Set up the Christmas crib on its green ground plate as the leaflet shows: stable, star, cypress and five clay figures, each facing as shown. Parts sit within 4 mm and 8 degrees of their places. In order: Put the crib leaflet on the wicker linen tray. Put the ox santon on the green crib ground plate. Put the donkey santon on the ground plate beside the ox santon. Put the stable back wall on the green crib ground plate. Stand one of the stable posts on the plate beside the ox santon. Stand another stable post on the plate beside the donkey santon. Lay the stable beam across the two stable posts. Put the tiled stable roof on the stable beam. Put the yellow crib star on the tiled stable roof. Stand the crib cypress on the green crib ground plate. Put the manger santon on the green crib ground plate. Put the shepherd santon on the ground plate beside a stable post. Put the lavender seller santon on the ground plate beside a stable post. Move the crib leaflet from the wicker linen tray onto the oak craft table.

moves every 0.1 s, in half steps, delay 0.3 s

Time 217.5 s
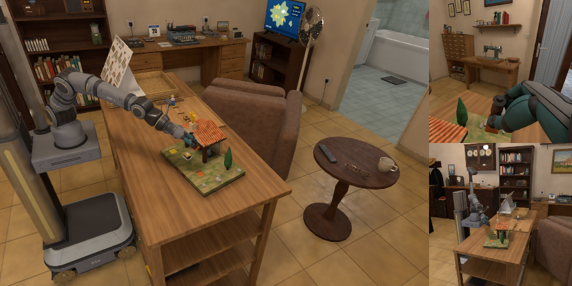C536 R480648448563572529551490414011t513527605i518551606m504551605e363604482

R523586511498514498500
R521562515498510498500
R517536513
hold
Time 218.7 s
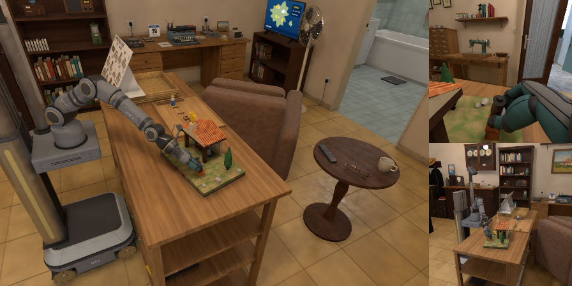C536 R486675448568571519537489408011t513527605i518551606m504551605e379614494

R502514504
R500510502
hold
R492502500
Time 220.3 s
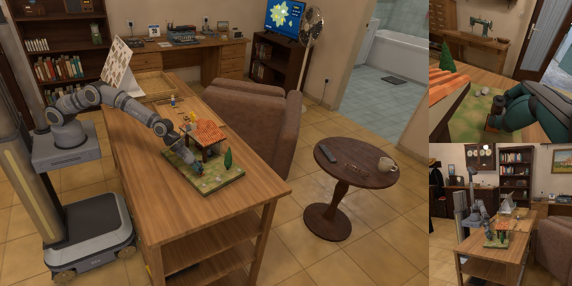C536 R487678448549585520538499408011t513527605i518551606m504551605e382620492

Rt500502500i500499500m500499500
Rt500499500i500501500m500501500
Rt500499500i500501500
Rt500498500i500502500m500502500
Rt500498500i500503500m500503500
Rt500495500i500506500m500506500
Rt500493499i500508499m500507499
Rt500495499i500506499
Rm500503500
Ri500501500
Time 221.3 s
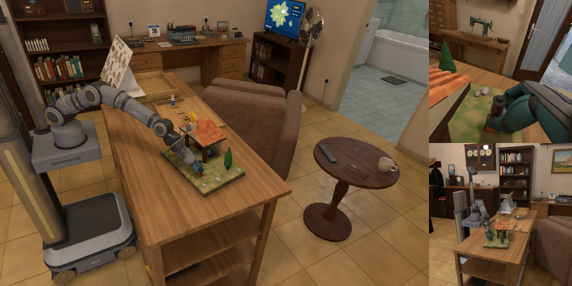C536 R487678448549585520538499408019t513523605i518555606m504555606e382620492

hold
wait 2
R487494489t500496500i500503500m500504500
R472484476e479476481
R454468463498494502500m500503500
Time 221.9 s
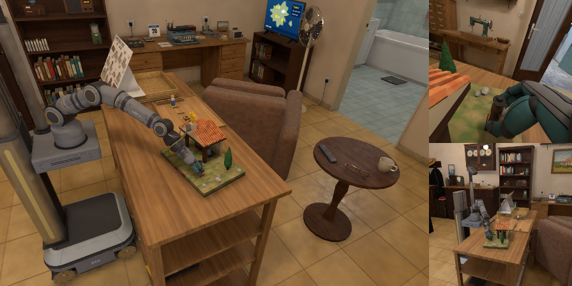C536 R487678448549585520538499408030t513518604i518561605m504561605e382620492

R440448464496488502500
R439420486492476504500
R445398515488464507500
R455386543486456507500
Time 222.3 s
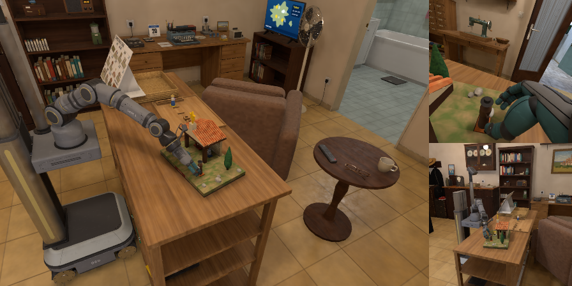C536 R483676444549585520540499408036t512515604i518563605m503564605e379617490

R464384558484452507500
R470388566484450507500
R474392570484448507500
R476398572484448507500
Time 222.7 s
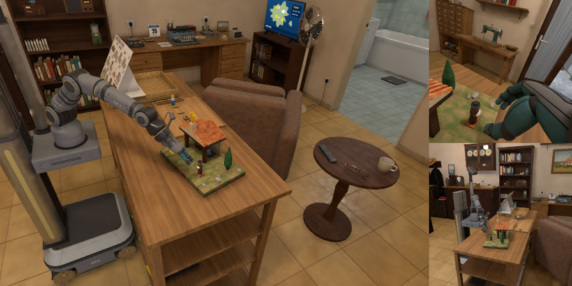C536 R474661446543587523555495417037t512515604i518564605m503564605e368607487

R478402573484448505500
R480406573482450505500
R480408573482450503500
R481414575482450503500
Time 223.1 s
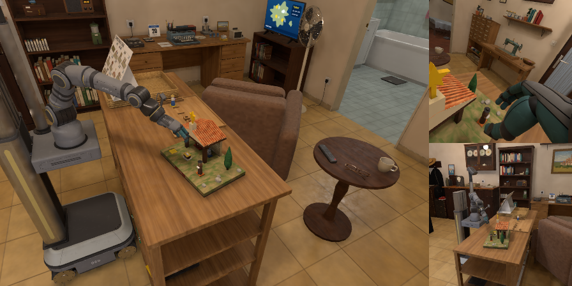C536 R469644457533591525576491436037t512515604i518564605m503564605e360600487

R481418575484450501500
R481422577484450501500
R481424577484450499500
R481428577484450499500
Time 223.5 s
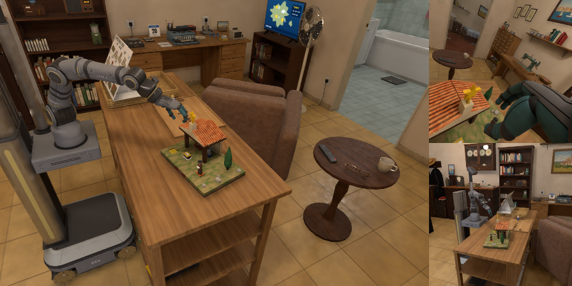C536 R466630469524594524591487460037t512515604i518564605m503564605e355597488

R481432579484450499500
R481436581484450497500
R481440581484450497500
R479444583484450495500
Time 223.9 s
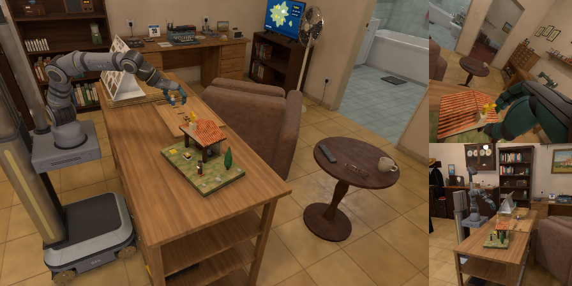C536 R462618480518596521598484487037t512515604i518564605m503564605e354596490

R477450586486450495500e510504503
R477456590486450495500e508502505
R475464590486452495500e510502507
R476470594486452493500
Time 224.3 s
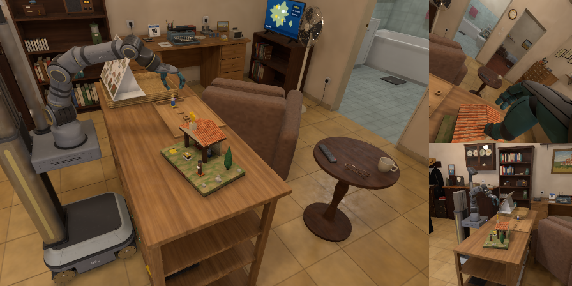C536 R459609493515597516597482515037t512515604i518564605m503564605e355596491

R476478596486450493500
R474486596485450491500
R474494596485450491500
R474502596487450491500
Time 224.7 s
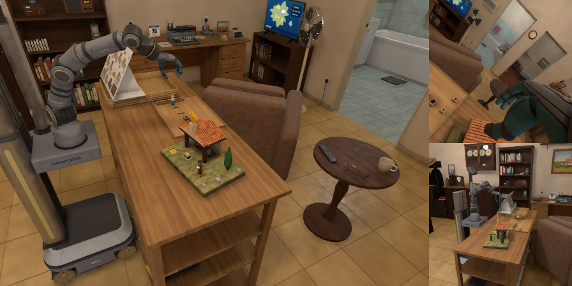C536 R455603508515598512589481542037t512515604i518564605m503564605e356596492

R474510596487450491500
R474520594487452489500
R474526594487450489500
R474534592489450487500
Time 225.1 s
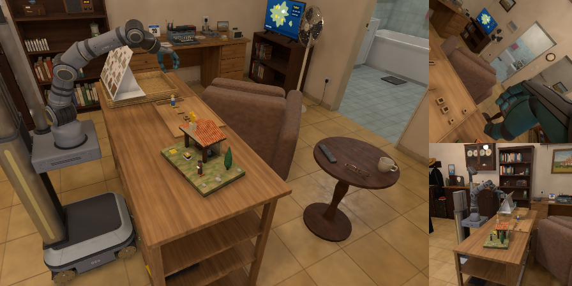C536 R451602523517598508573482566037t512515604i518564605m503564605e356596495

R475540590489450487500
R475546586491452487500
R477550584491452487500
R477556582491452487500
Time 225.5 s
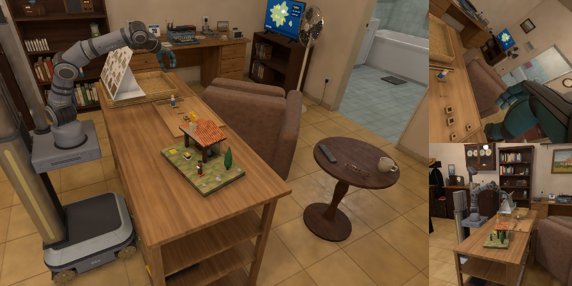C536 R447607537522597507552483584037t512515604i518564605m503564605e356595497

R477560582493450484500
R477564580493450484500e521514491
R477568578493450484500
R479572577495450484500
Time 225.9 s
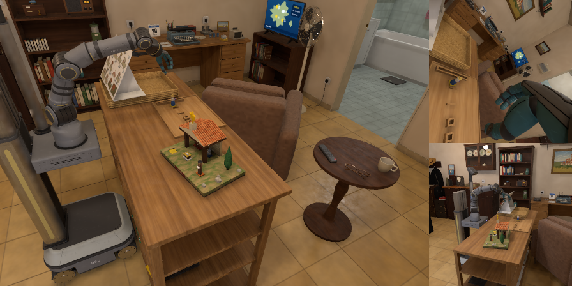C536 R444615551527596508526485595037t512515604i518564605m503564605e356595497

R479574575495450484500
R479578575495452484500
R479580575497452484500
R479584575497450484500
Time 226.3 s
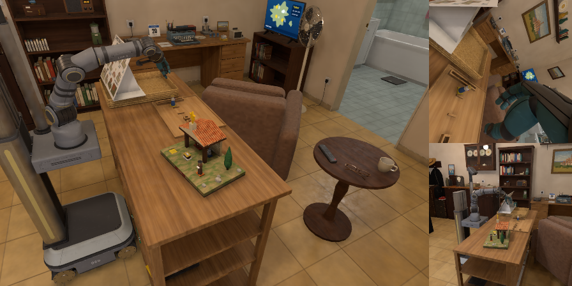C536 R440626563532594513498487599037t512515604i518564605m503564605e360597496

R481588575499450482500
R481592575499450482500
R483596577499452482500
R485600577501452482500
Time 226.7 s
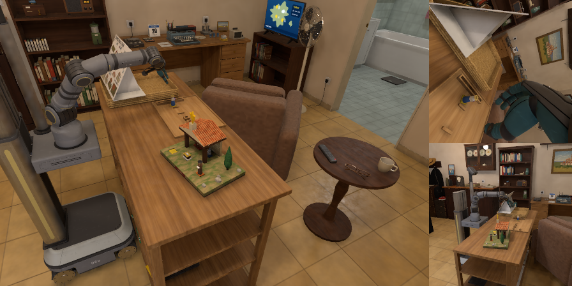C536 R437638575536591520471491595037t512515604i518564605m503564605e366602496

R487602575501454484500
R490598569501458486500
R496590560501462488500
R501574548501470490500
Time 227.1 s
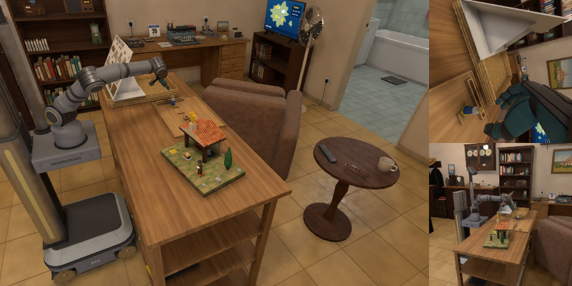C536 R435653588538588530446495584037t512515604i518564605m503564605e375609499

R504560534502476492500
R503538520
R503520510
hold
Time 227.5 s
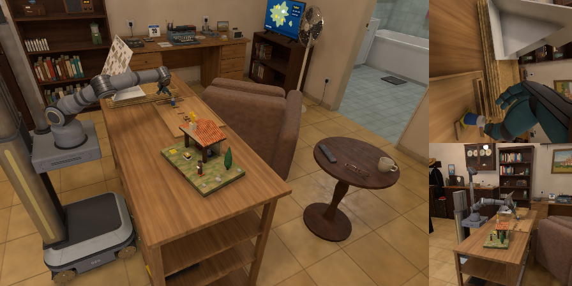C536 R434667598537585538430499571037t512515604i518564605m503564605e384619505

hold
hold
R506508502
R510518507500500498500
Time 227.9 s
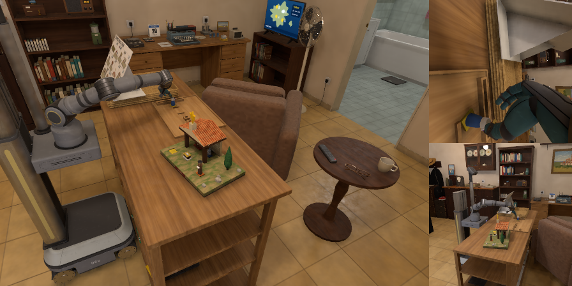C536 R435671600537584540427500568037t512515604i518564605m503564605e386623508

R517530513
R519538517
R519540519
R517536517
R513532515
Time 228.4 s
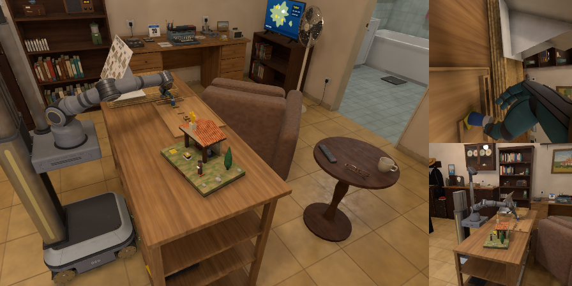C536 R436673601537584540427500568037t512515604i518564605m503564605e387624509

R511526511
R508518507
R506512506
hold
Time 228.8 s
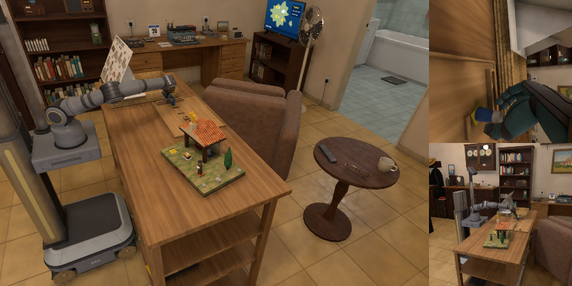C536 R439679603537584540427500568037t512515604i518564605m503564605e389629513

hold
hold
Rt500503500i500497500m500497500
Rt500506500i500495500m500495500
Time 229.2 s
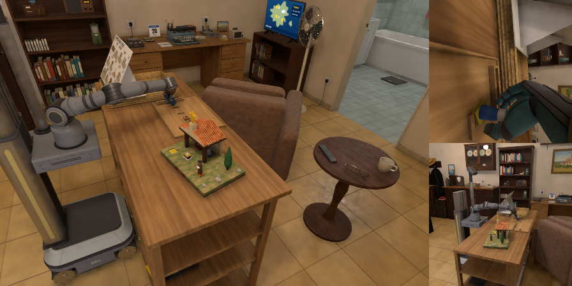C536 R440682605537584540427500568037t512515604i518564605m503564605e389631515

R500500498m500495500
Rt500505500i500495500m500495500
Rt500504500i500495500m500495500
Rt500504500i500495500m500495500
Rt500504500i500495500m500494500
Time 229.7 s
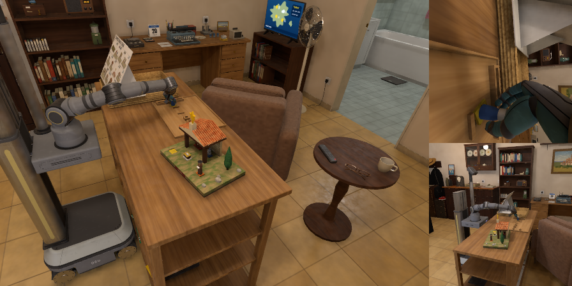C536 R440682605537584540427501568028t512519604i518560605m503560605e389631515

Rt500504500i500495500m500494500
Rt500499500i499500500m500494500
Rm500494500
Rt501505499i500496499m500499499
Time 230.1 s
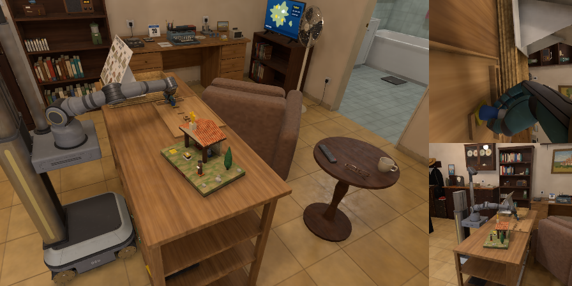C536 R440682605537584540427501568019t513523605i518555606m504554606e389631515

Rt501508499i500495499
hold
Rt500506499
hold
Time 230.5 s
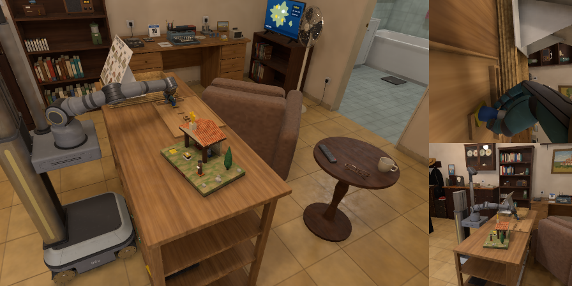C536 R440682605537584540427501568017t513522605i517554606m503549606e389631515

Rm500498499
hold
hold
R500490500500502500500
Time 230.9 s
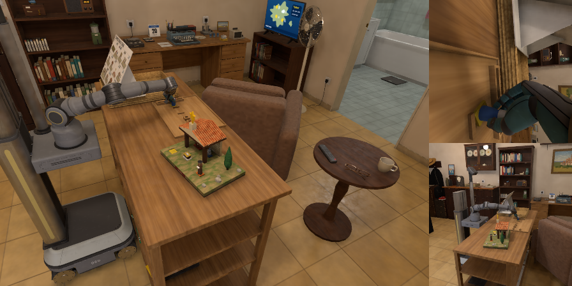C536 R440682605537584540427501568016t512524605i518553606m503551605e389631515

R500482500500504500500
R500474500500512500500
R502472500500520500500
R504468498500530500500
R508468498500536500500
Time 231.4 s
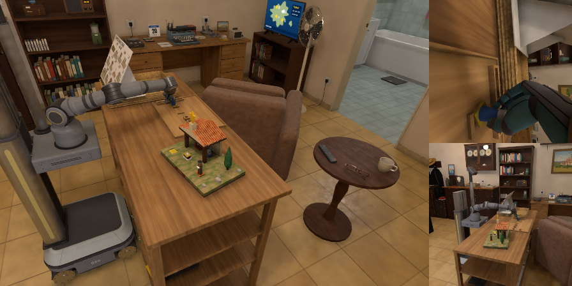C536 R440681605538584539427501569016t512524605i518553606m503551605e389630515

R514470495502542500500
R522474495502546500500
R526480492500548500500
R528486492500548500500
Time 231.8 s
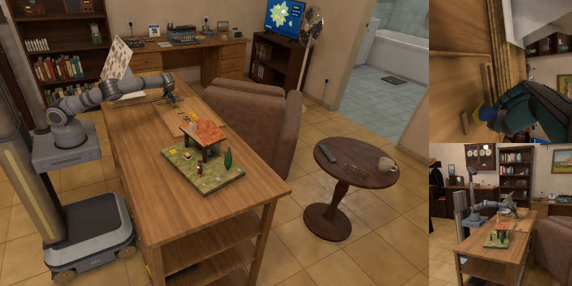C536 R441677604543584533437501578016t512524605i518553606m503551605e387625513

R530492492500550502500
R530494492500550502500
R530494492500550500500
R530494492500548500500
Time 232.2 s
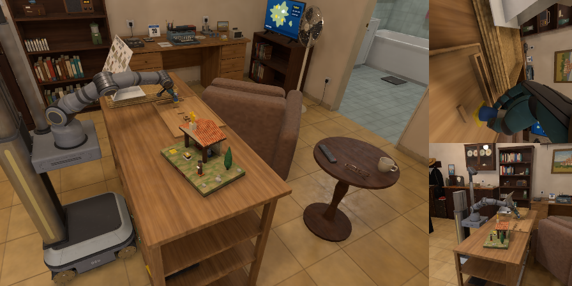C536 R444673603550584522459501591016t512524605i518553606m503551605e383618513

R530496492500548500500
R532494492500550500500
R532494492498550500500
R532494492500550500500
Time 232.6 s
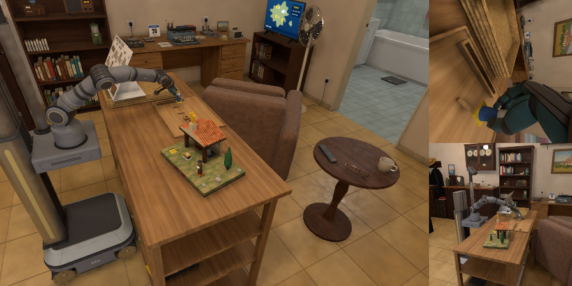C536 R449673602553585508485500599016t512524605i518553606m503551605e379612517

R534496492500550500500t501505499i500496499m500499500
R534500492500550500500
R530508492500548498500
R526514494500546498500
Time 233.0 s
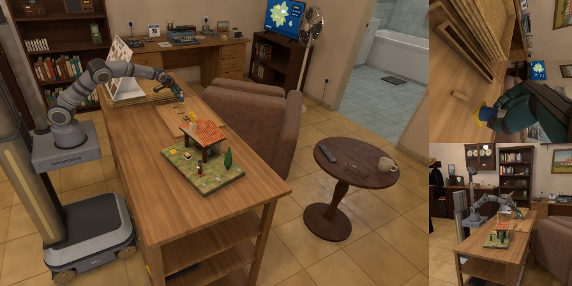C536 R454673600552585493512501599016t512524605i518553606m503551605e374609526

R518520497500540498500
R512522499500536500500
R506522500500528500500
R504516500500522500500
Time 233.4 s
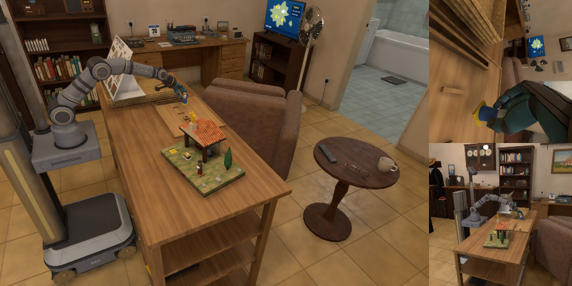C536 R459674598548585480537501593016t513524605i518553606m503551606e370610536

hold
hold
hold
hold
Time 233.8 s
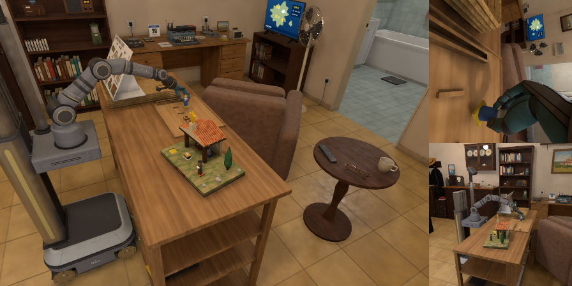C536 R460678598544585472553501585016t513524605i518553606m503551606e367613543

hold
R500508498
R498516496500500502500
R498520496
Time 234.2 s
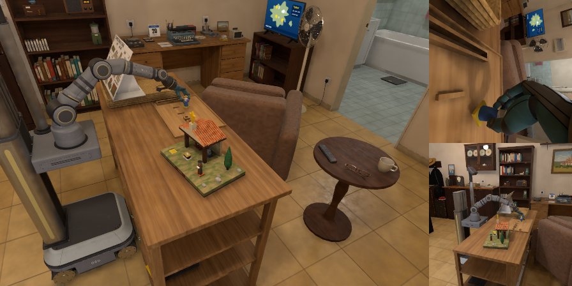C536 R460678598543585470555501583016t513524605i518553606m503551606e367614544

R500518498
R500512498
R500508500
hold
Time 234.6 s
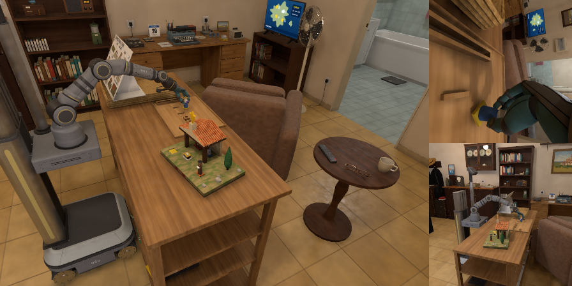C536 R460680598543585470555501583016t513524605i518553606m503551606e367614544

hold
hold
Rt500503500i500498500
Rt501500500i500501500m500501500
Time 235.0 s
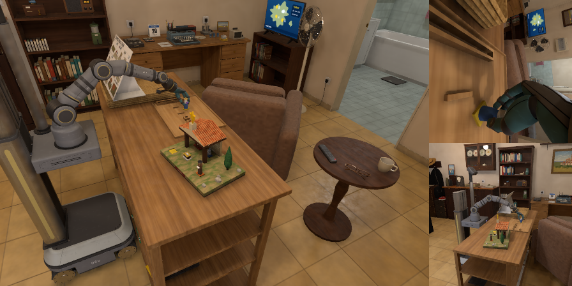C536 R460682598543585470555501583016t512523605i518553606m503551606e367615545

Rt500499500
Rt500498500i500502500m500502500
R502500498t500498500i500502500m500503500
Rt500497500i500503500m500503500
Rt500494500i500507500m500509500
Rt500496500
Ri500504500m500505500
Rt500500499
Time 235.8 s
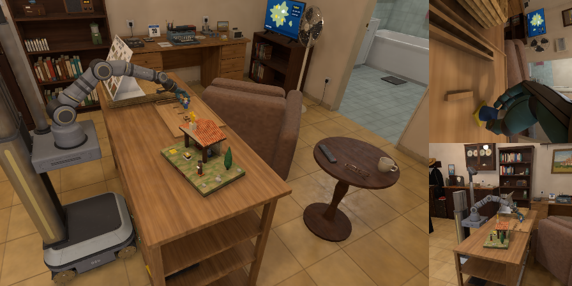C536 R460682598543585470555501583023t512520605i518556606m503555606e368615545

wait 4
R498486500
R494474502504502502500
R494468502514506507500
R498468498525510510500
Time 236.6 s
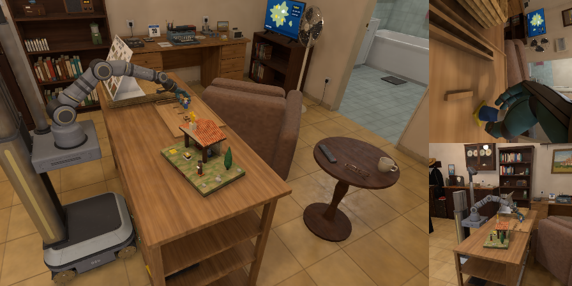C536 R460682598543585470555501583031t512517604i518562606m503561606e368615545

R502470494533512516500
R503470490539514520500
R507474486542516523500
R509476483542516525500t500498500i500502499m500503499
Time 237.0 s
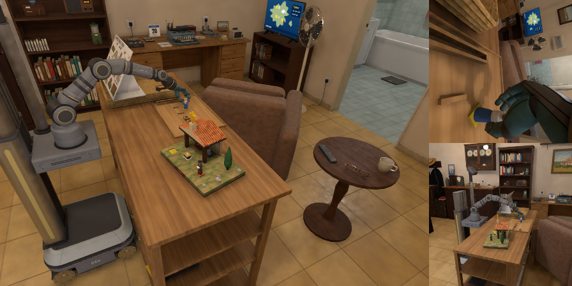C536 R459678598540588474557498582031t512517604i518562606m503561606e367613543

R513478481542516525500t500497500
R513480479542516527500m500503500
R515482477540516530500
R515484477538516532500
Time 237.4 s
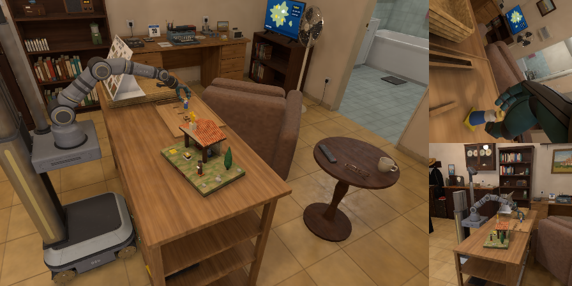C536 R460674597528596491565488575032t512517604i518562606m503562605e370611536

R515486477538516534500
R515488477536516534500
R515486477534516536500
R515488477532516536500
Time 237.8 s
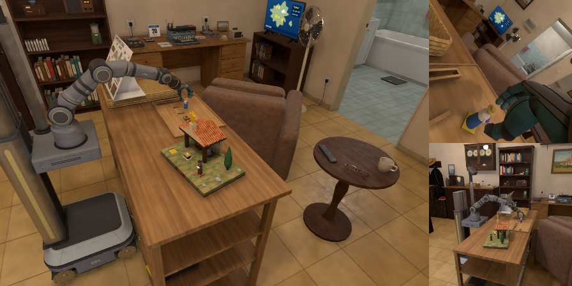C536 R461672595513599511573483566037t512515604i518563605m503564605e374611528

R515486477532516538500
R515490477528516536500
R511498483524514535500
R507506492520512531500
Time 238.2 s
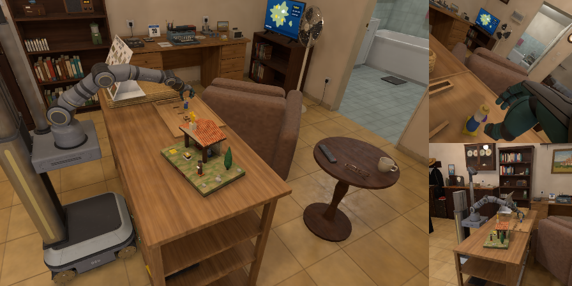C536 R463670592496596529582486556037t512515604i518563605m503564605e379614522

R504510498516510525500
R502510500511506519500
R500508500507504512500
hold
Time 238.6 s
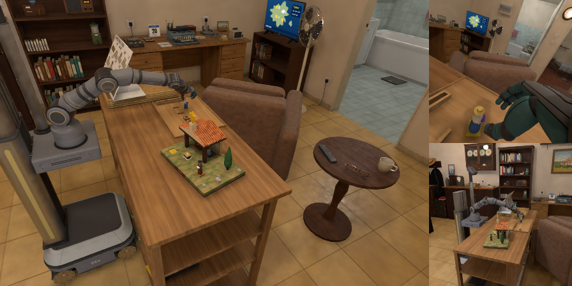C536 R464669590481588543588495548037t512515604i518563605m503564605e382618520

hold
hold
hold
R496510506502500500500
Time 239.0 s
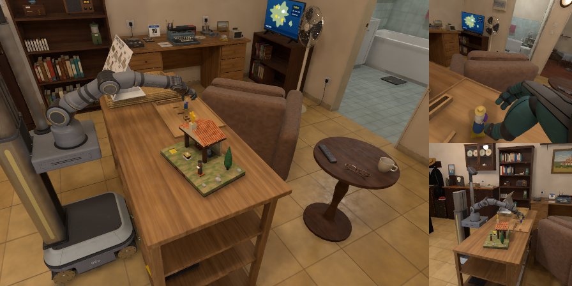C536 R464670590475584548589500545037t512515604i518563605m503564605e384620520

R493520512
R489534519
R487540523
R488540525
R489536523
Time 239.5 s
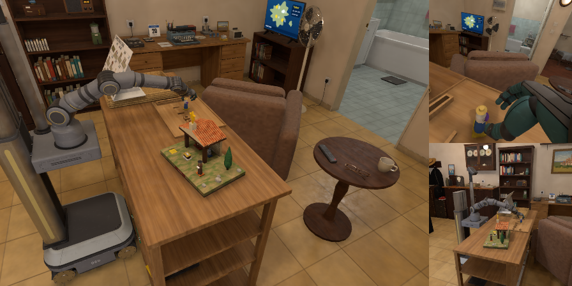C536 R464671590475584549589500545037t512515604i518563605m503564605e384620519

R491532519
R493526514
R495518510
R494512506
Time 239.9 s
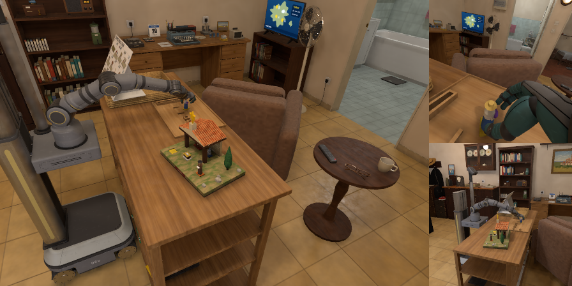C536 R462678594475584549589500545037t512515604i518563605m503564605e384622521

R496506504
hold
hold
Rt500503500i500498500m500497500
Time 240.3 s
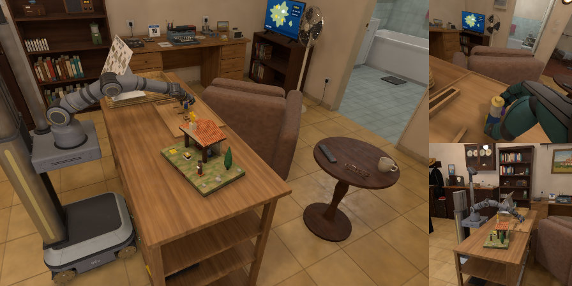C536 R461681596475584549589500545037t512515604i518563605m503564605e385623521

Rt500505500i500496500m500495500
Rm500495500
Rt500504500i500496500m500495500
Rt500504500i500496500m500495500
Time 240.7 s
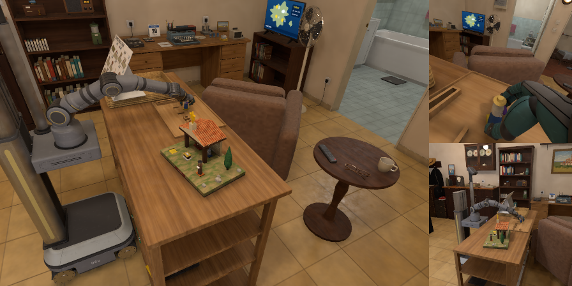C536 R461682597475584549589500545034t512516604i518563605m503563605e385623522

Rm500495500
Rt500504500i500497500m500495500
Rt500504500i500497500m500494500
Rt500504500i500497500m500494499
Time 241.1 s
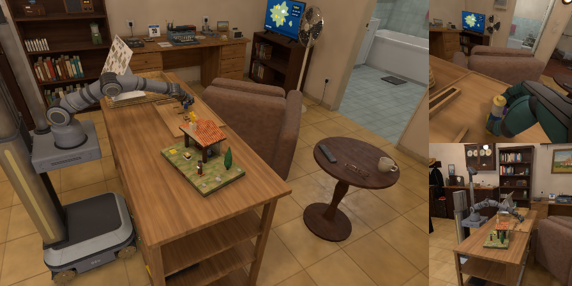C536 R461682597475584549589500545024t512521604i518557605m503557605e385623522

Rt500499500i500497500m500500499
Ri500496500
hold
Ri500496500
